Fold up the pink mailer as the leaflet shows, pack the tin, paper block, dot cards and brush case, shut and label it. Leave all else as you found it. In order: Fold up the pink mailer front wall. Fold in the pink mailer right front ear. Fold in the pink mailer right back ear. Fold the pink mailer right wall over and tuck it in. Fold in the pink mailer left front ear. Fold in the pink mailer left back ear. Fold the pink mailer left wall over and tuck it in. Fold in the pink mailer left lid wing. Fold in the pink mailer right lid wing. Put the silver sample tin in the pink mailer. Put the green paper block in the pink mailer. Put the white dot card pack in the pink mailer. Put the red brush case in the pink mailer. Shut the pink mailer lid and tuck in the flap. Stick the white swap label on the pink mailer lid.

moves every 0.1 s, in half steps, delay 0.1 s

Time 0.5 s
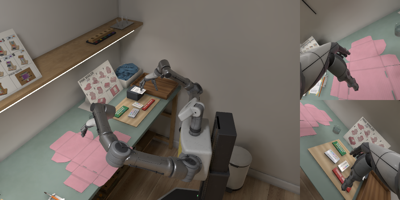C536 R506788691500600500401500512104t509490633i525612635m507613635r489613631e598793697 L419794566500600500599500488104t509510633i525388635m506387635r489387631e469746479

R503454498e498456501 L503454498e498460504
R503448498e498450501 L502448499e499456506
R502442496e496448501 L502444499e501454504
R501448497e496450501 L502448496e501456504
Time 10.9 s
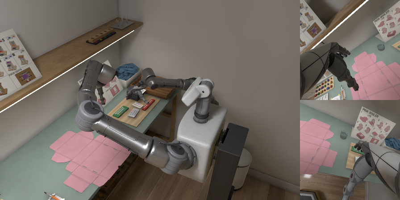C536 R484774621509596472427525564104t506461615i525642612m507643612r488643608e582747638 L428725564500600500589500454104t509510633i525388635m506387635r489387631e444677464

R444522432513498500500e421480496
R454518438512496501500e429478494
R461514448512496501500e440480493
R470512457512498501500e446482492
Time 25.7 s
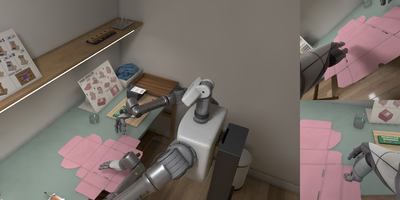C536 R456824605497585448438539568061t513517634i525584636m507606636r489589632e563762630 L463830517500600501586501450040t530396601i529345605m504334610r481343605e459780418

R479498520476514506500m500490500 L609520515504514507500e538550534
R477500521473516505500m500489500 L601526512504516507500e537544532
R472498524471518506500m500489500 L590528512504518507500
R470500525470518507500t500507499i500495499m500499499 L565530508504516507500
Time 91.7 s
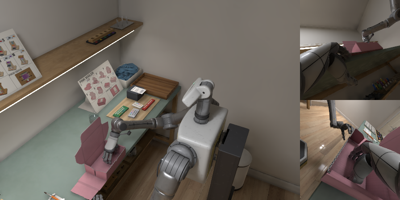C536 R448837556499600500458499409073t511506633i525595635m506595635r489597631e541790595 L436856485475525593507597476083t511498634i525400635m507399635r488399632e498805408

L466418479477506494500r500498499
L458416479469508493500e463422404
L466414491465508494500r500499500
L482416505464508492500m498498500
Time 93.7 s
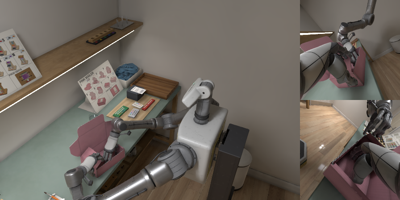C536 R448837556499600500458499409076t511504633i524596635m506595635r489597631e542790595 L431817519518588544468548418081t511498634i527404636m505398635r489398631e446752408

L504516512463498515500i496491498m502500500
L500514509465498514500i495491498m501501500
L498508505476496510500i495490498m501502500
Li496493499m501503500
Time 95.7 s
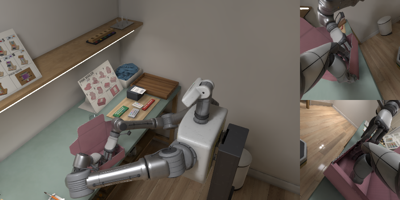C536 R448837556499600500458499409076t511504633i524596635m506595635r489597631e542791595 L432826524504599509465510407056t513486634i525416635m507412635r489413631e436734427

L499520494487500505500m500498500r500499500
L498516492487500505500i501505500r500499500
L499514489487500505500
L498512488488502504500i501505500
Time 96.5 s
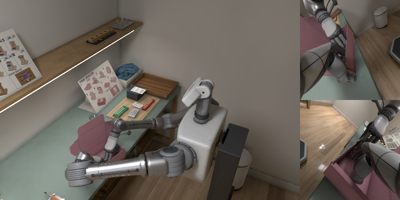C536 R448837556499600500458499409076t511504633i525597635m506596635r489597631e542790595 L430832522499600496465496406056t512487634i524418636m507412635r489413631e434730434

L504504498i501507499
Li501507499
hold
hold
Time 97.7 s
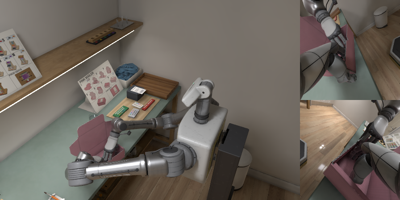C536 R448837556499600500458499409076t511504633i525597635m506596635r489597631e542790595 L430833522498600496465496406053t513486634i524421636m507413635r489413631e434729435

Lt500495499i500507499m500503499
Lt500496499i500508499m500503499
Lt500497499m500503500
Lt500497500i501508499
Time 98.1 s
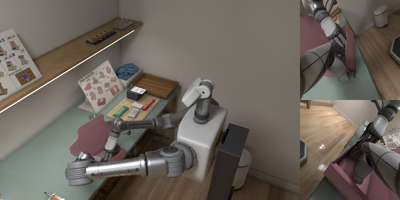C536 R448837556499600500458499409076t511504633i525596635m506596635r489597631e542790595 L431833522498600496465495406043t514478633i524422635m507416635r489413631e434729435

Lt500495500i501509499m500503500
Lt500494500i500509499r500501500
Lt500492499i500511499m500504500r500502500
Lt500490498i500512498
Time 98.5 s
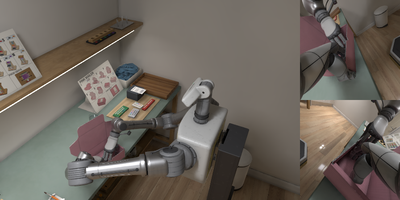C536 R448837556499600500459499409076t511504633i525596635m506596635r489597631e542790595 L430833522498600496465495406041t514477634i524423636m507417635r489414631e434729435

Lt500489498i500512498m500505499r500502500
Lt501487497i500513497m500505498r500502500
Lt501486497i500513497m500505499r500503500
Lt501485497i500514497
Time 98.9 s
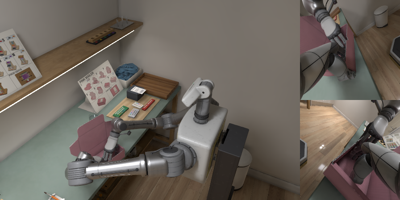C536 R448837556499600500459499409076t511504633i525596635m506596635r489597631e542790595 L430833522498600496466495406038t514476634i524425636m507419635r489415631e434729435

Lt501484497i500514497m499504500r500503500
L504500498t501483496i500515496m499504499
Lt501482496i500516496m500505499r500503499
Lt501480495i500517496m500505499r500503499
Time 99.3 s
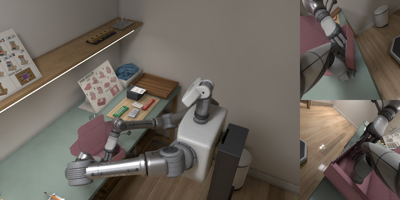C536 R448837556499600500459499409076t511504633i525596635m506596635r489597631e542790595 L430833522498600496466495406035t514475634i524426636m506422635r489417632e434729435

Lt501480495
Lt501478494i499517495r500502500
Lt501477494i499518495m500504499r500502500
Lt501476493i499519495m500505499
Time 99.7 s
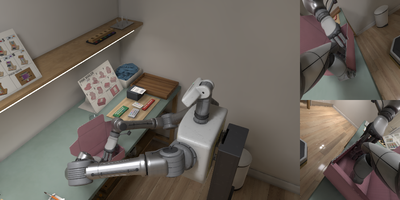C536 R448837556499600500459499409076t511504633i525596635m506596635r489597631e542790595 L430833522498600495466495406032t515473633i524427636m507424635r489419631e434729435

Lt501475493i499518495r500503500
Lt501474492i499518494
Lt501473492i499518494r500503500
Lt501473491i500518494m500504499r500503500
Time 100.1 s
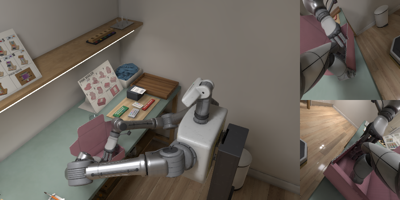C536 R448837556499600500459499409076t511504633i525596635m506596635r489597631e542790595 L430833522498600495466495406028t515472633i523430636m507426634r489421631e434729435

Lt501472491i500518494r500504500
Lt501471490i499519494r500504499
Lt501470489i499520493m499504498r500505499
Lt502469488m499505498
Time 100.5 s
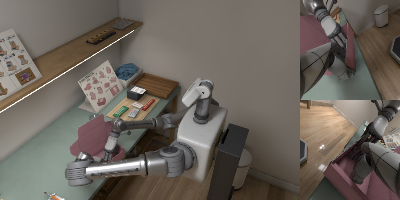C536 R448837556499600500459499409076t511504633i525596635m507595635r489597631e542790595 L430833522498600495466495406027t515472634i524431636m507426634r489422631e434729435

Lt502468488
Lt502467487i499520492
R504508500 Lt501467487
R503500496 Lt501468487
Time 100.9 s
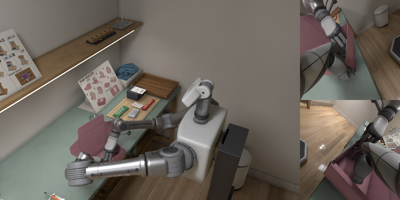C536 R448837556499600500459499409076t511504633i525596635m507595635r489597631e542790595 L430833522498600495466495406026t515471633i523431635m507426634r489422631e434729435

R501490493 Lt501468487i499519493
R499482489 Lt501468488
R498474492t500499500i500501500 Lt501468488m500506498
R498474492t500499500 Lt501469488
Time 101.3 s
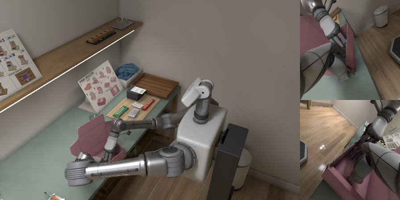C536 R448836555500600499458499409073t511506634i525596635m507596636r489597631e541790595 L430833522498600496465495406025t515471633i523432635m507426634r489422631e434729435

R497480495 Lt500469488
Lt500469488
Lt500469488
Lt500469488
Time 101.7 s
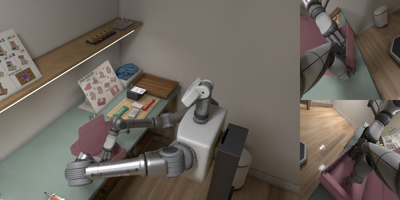C536 R447832554500600500458500409075t511506634i525597635m507596636r489597631e540789595 L430833522498600496465495406025t515470633i523433635m507426634r489422631e434729435

Lt500469488
Lt500469488
Lt500466487i499521493m499509498
R504498500 Lt500466487
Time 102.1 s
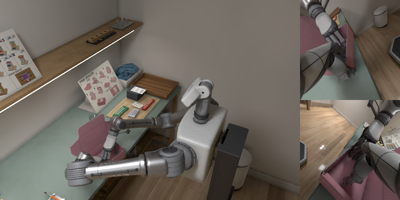C536 R447832554500600499458500409075t511506634i525597635m507596636r489597631e540789595 L430833522498600496465495406025t515470633i523433635m507426634r489422631e434729435

Lt500466487
Lt500466487r499505499
R503500501 Lt500466487
Lt500466487
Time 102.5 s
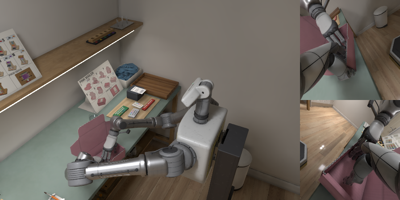C536 R447832554500600499458500409075t511506634i525597635m507596636r489597631e540789595 L430833522498600496465496406024t515470633i523433636m507427635r489422631e434729435

Lt500466487r500505499
Lt499466486
Lt499466486
Lt499466486
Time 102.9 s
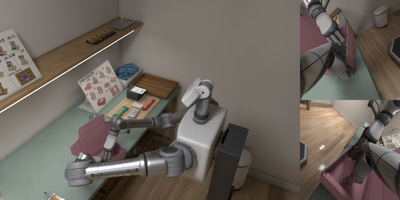C536 R447832554500600499458500409075t511506634i525597635m507596636r489597631e540789595 L430833522498600496465496406023t515470633i523434635m507427635r489423631e434729435

Lt499466487
Lt499466487
Lt499466487
Lt498467487
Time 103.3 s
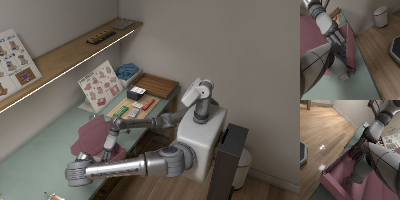C536 R447832554500600499458500409075t511506634i525597635m507596636r489597631e540789595 L430833522498600496465496406023t515470633i523434635m507427635r489423631e434729435

Lt498467487
Lt498467487r500505499
Lt498467487
Lt498467487
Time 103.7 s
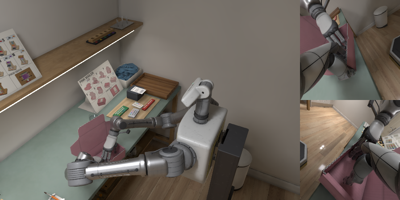C536 R447832554500600499458500409075t511506634i525597635m507596636r489597631e540789595 L430833522498600496465495406023t515470633i523434635m507427634r489423631e434729435

Lt498467487
Lt497467487
Lt497467487
Lt497467487
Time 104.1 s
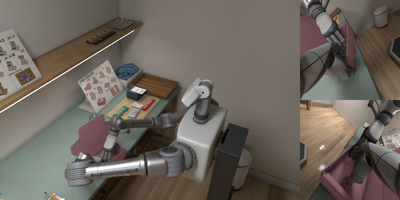C536 R447832554500600499458500409075t511506634i525597635m507596636r489597631e540789595 L430833522498600496465495406022t515470633i523434635m507428634r489423631e434729435

Lt497467487
Lt497467487
Lt497467487
Lt496467487
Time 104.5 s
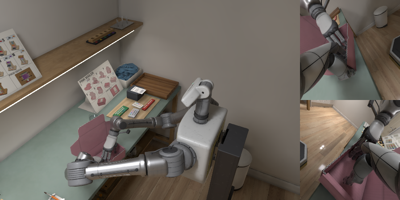C536 R447832554500600499458500409075t511506634i525597635m507596636r489597631e540789595 L430833522498600496465495406022t515469633i523434635m507428634r489423631e434729435

Lt496467487
Lt496467487
Lt496467487
Lt496467487
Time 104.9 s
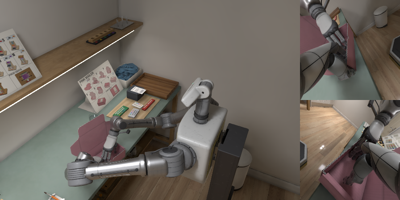C536 R447832554500600499458500409075t511506634i525597635m507596636r489597631e540789595 L430833522498600496465495406022t515469633i523435635m507428634r489423631e434729435

Lt496467487
R503502505500504500500e501504493 Lt497478493i500512496m500505499r500503499
R502518521500512500500 Lt499495499i500503499m500501500r500501500
R502532530500516500500 L503500501500502500500t500501500i500499500m500499500r500499500
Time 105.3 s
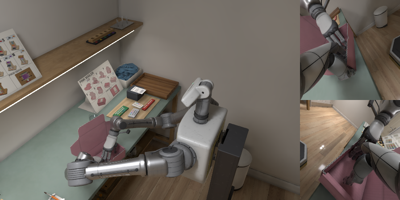C536 R447832554500600500458500409075t511506634i525597635m507596636r489597631e540790595 L430833522498600496465495406022t515470633i523435635m507428634r489423631e434729435

R503532523 L501498502
R504522507 L497496504502504499500i500499500m500498500r500498500
R503514501 L495494507502506499500t500500499i500499500m500498500
R503514501500500500500 L490496512504512498500t500502500i500496500m500496500r500496500
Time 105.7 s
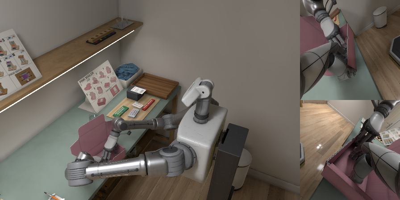C536 R447837558500600499451499413075t511505634i525597635m507596635r489597631e543791594 L430833522499600496464496407027t515472634i523433635m507427635r489422631e434730435

L481496519504518498500t499504500i500491500m500494500r500495500
Rm499501501 L471500527504524498500t499504500i501489499r500497500
Rt500501501m499502501 L463500533502526499500t500502500i501491499r499500500
L463500533502522499500t500500501m500499501r500502500
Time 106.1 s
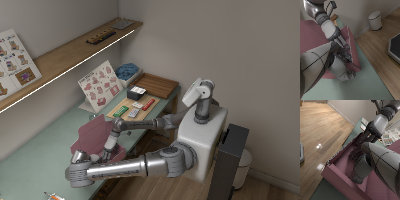C536 R447837558499600500451499413075t511505633i525597635m507596635r489597631e543791594 L426832526500600499452499412038t514476633i524423635m507420635r489417631e435734439

L477498521502512499500i501501501r500502500
L493498508i500504501r500503500
Lm499501500
Rm498502501
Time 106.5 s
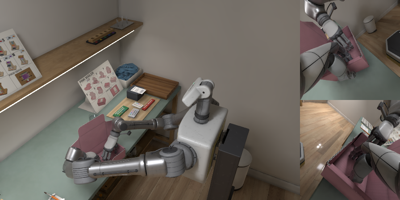C536 R447837558500600500451500413075t511505634i525597635m507596635r489597631e543791594 L422832530501600500444501417040t514476634i525421636m507419636r489419631e436738445

Rt500501500
hold
L499500498i500502500
Rm499502502 Li500502499
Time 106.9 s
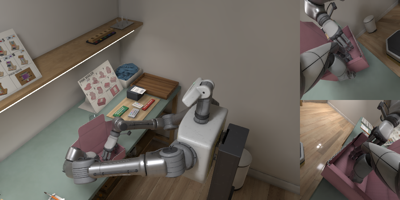C536 R447837558499600500451500413075t511505634i525597635m506596635r489597631e543791594 L422832530501600500444501417039t514476634i525422636m506419636r489420631e436738445

Lr500501500
Li500502499
hold
Lt500499500i500501500m501501500
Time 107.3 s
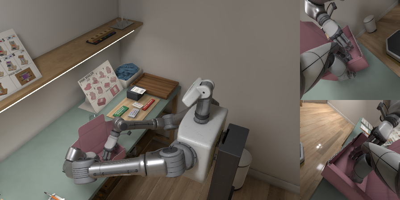C536 R447837558499600499451499413075t511505634i525597635m506596635r489597631e543791594 L421832530501600500444500417039t514476634i525423635m506419636r489421631e436738445

Rm500503501 L498500501498500501500t501496500i500499500m501505500
L496502500497500504500t501495500m500506500
L496502500496500505500t501495500m500501499
L496500497t501495500
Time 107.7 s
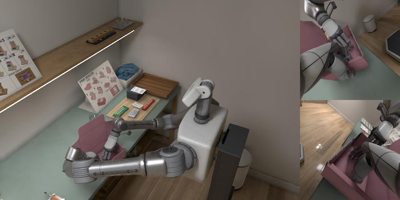C536 R447837558499600499451499413075t511506634i525597635m506596636r489597631e543791594 L421832530500600499444499417035t515473634i525422635m507422636r489421631e436738446

L496498497496500502500t501496500
L495500494495500503500t501496500i500499500
L495500494t501496500
L495498494t501496500m499500500
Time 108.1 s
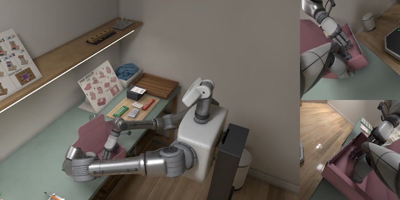C536 R447837558499600499451499413075t511506634i525597635m507596635r489597631e543792594 L420833529498600496444496417031t516468634i525421635m507420635r489420632e435737447

Lt501496500r500501500
Lt501496500
Lt501496500
Rm499503500 Lm501500500
